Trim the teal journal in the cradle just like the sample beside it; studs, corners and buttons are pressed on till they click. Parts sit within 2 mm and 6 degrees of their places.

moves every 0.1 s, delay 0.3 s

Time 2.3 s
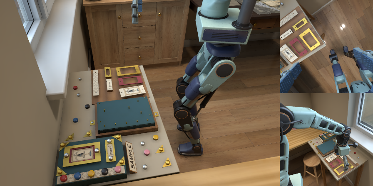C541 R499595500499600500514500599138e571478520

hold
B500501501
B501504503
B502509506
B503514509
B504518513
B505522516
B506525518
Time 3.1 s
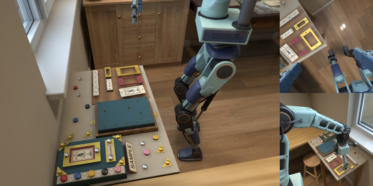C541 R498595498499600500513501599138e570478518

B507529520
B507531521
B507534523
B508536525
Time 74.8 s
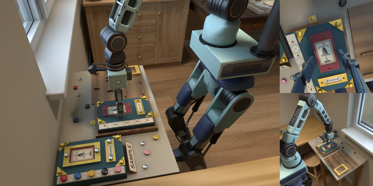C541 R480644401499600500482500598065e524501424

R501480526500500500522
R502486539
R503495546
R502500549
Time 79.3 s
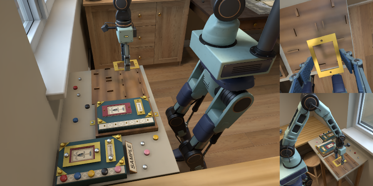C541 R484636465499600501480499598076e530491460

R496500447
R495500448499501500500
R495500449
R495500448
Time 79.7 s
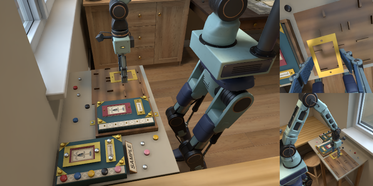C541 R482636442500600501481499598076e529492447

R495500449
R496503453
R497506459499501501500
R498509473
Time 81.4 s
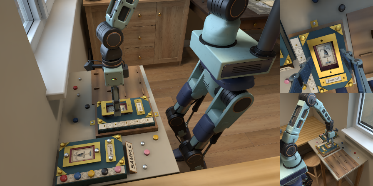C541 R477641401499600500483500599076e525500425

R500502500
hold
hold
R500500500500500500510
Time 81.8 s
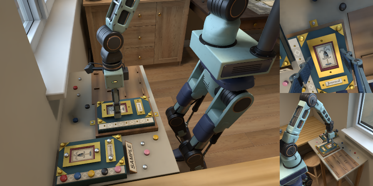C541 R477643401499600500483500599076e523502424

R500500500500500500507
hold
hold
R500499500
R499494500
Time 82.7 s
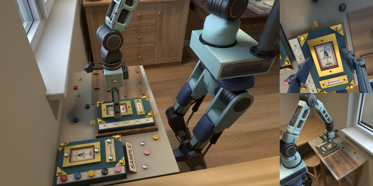C541 R477642401499600500483500599083e524501425

R460495529498500511460
R457500530498499512460
R456500531498500513464
R457500531498500513500
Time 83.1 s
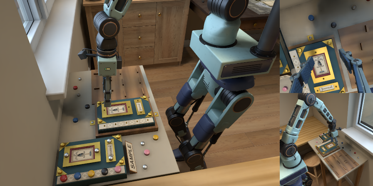C541 R466635409488599498483500599068e526497430

R457500530498500513500
R457502530497500513500
R460505528497500513500
R470516522498500510500
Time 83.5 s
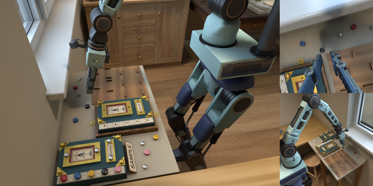C541 R447635423470595495483500599026e521499437

R481527514499500506500
R491526506
R497518502
R501508500
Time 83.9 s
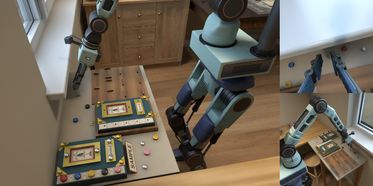C541 R433640434456589492483500599026e514504447

hold
hold
hold
R500503499
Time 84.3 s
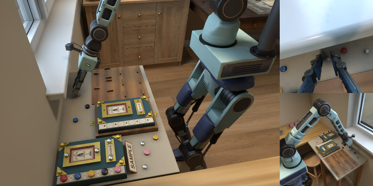C541 R431647435454589492483500598026e509510448

R500506500
R500511500
R500513500
R501511500
R501507500
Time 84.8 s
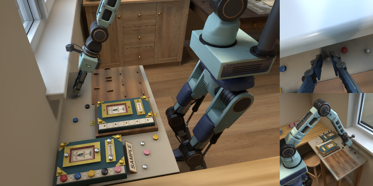C541 R431648435454589492483500599026e509511448

R500503500
hold
hold
R500500500501500500475
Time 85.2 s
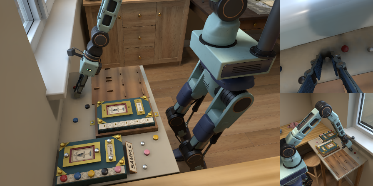C541 R432653435454589492483500599026e506514447

hold
hold
hold
hold
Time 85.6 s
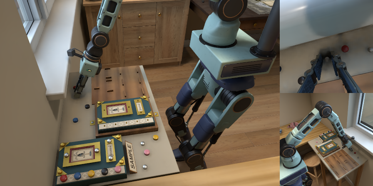C541 R431653435454589492483500599025e506515447

hold
R500499500
R500493500
R500484500
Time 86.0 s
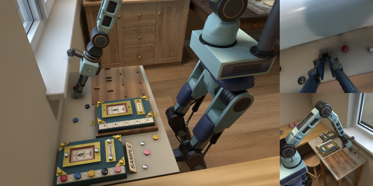C541 R431653435454589493483499599013e506515446

R501470498
R506461495
R518467483
R529479470
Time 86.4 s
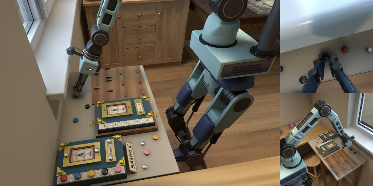C541 R431650435454589493483499599013e508512447

R536491462
R538497461
R539500461500500499500
R539500460
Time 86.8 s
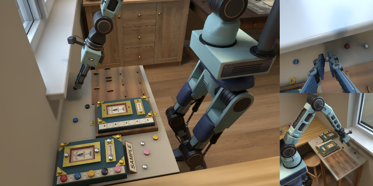C541 R437637430454589492483500598013e518501441

R537502463
R533503466
R524505476
R513506487
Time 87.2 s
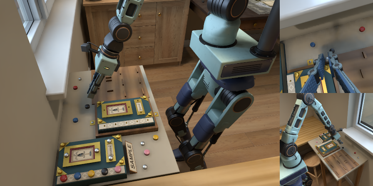C541 R455635410455589492483500598013e529497424

R505505495
hold
hold
R500500500
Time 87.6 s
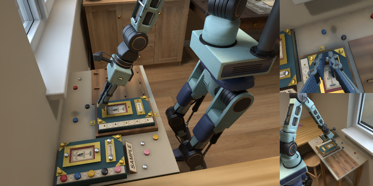C541 R465637399455589493483499599013e537497413

hold
R500502500
R501505500
R501507500
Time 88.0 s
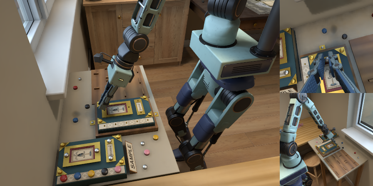C541 R466638399455589492483500598013e537498413

R500508500
R499507499
R499507499
R499511500
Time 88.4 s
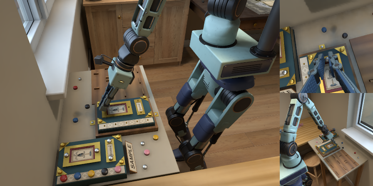C541 R466640399455589492483500598013e536499412

R498515499
R497515499
R497515499500500499500
hold
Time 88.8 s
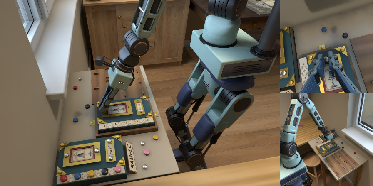C541 R466641399454588492483500598013e535500412

hold
R500505500
R501499500500500499510
R501497500500500499508
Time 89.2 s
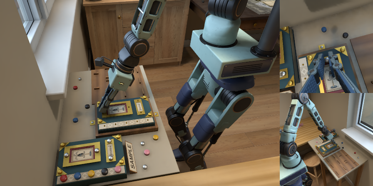C541 R466642399454588492483500599013e534501412

hold
hold
hold
R500497500
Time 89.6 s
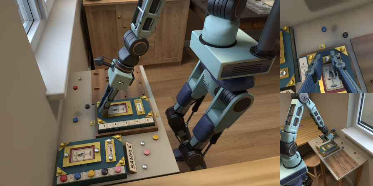C541 R466641399455589492483500599021e534500412

R499494500501500499500
R499495500502500494500
R500498499502500490500
R500500500502500487500
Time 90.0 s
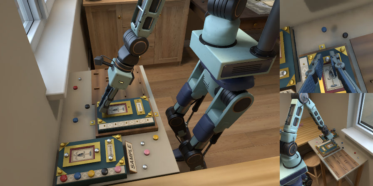C541 R466640399455589492483500599021e535499413

R500500500503500485500
R500500500503500484500e481507513
R500500500503500484500
R500500501502500485500
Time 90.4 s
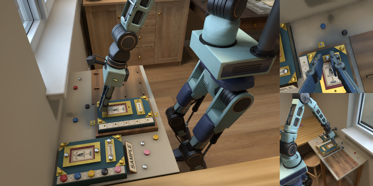C541 R466639399470595495483500599021e533498416

R500500500502500487500
R500501500501500491500
R500500499501500495500
R500500500500500498500
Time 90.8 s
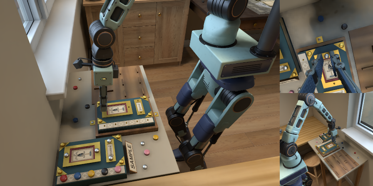C541 R466639399490599498483500599021e526502420

hold
hold
R500500500500500500479
hold
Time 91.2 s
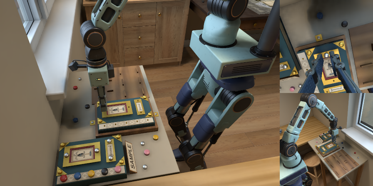C541 R466639399499600500483500599021e522505421

hold
hold
hold
hold
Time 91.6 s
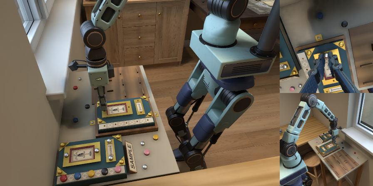C541 R466639399499600500483500598006e522505421

R500501500
R500505500
R500509500
R500512499
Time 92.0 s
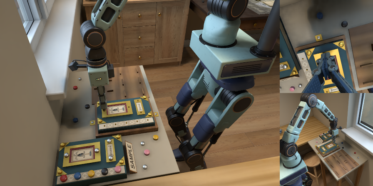C541 R466639399499600500483500599000e522505421

R500516500
R500517500
hold
hold
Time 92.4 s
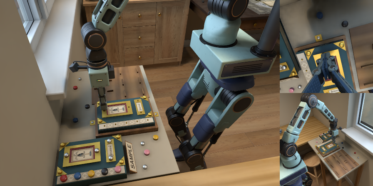C541 R466640399499600499483500599000e521506420

R500507499
R499498499
R498492499
R495489500500500501531
R488490500499500505500
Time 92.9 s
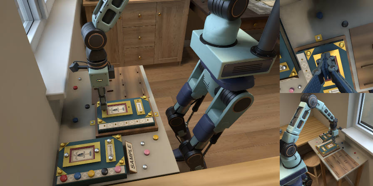C541 R466640399499600499483500599000e521506420

R481493498498500509500
R474496497498500513500
R468498496497500515500
R466499496497500516500
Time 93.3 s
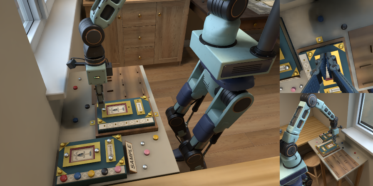C541 R463637399496600499483500599009e523504421

R465501498497500517500
R468504497497500517500
R471509497497500516500
R480517497498500511500
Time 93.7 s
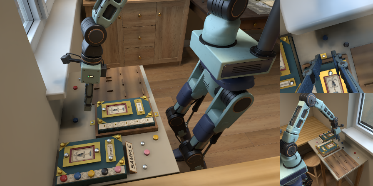C541 R450635397476597495483500599031e524504420

R487525500
R493523500
R498516500
R501507500
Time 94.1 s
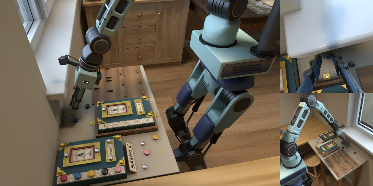C541 R438639396456589492483500599031e522508416

hold
hold
R500503500
R500506500
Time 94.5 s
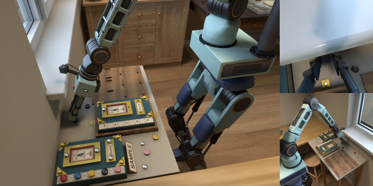C541 R436646396455589492483500599031e518513415

R500511500
R500513500
R500511500
R500507500
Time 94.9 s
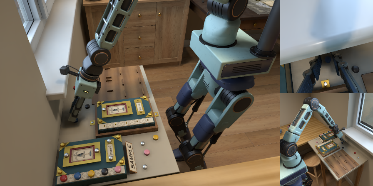C541 R436648396455589492483500599031e517514414

hold
R500502500
hold
R500500500500500501469
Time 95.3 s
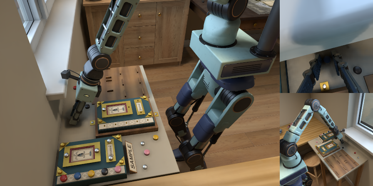C541 R436652396455589492483500599031e516517414

hold
R500500500500500500500
R500500500
hold
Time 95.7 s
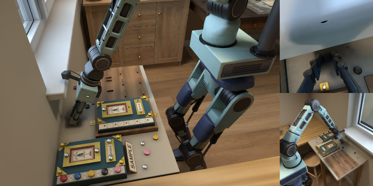C541 R436653396454589492483500599026e516518413

hold
R500497500
R500491500
R501480500
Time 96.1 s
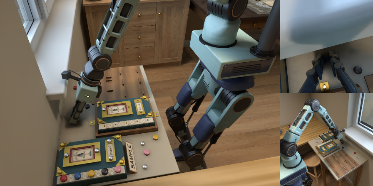C541 R436653396455589492483500599019e516518413

R502467500
R511463497
R527470491
R541483486
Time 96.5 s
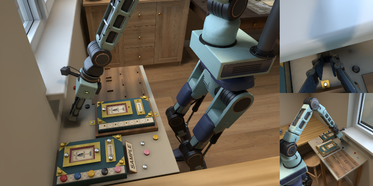C541 R437647396454589492483500599019e517515414

R547492483
R549498483
R549501484
R548502484
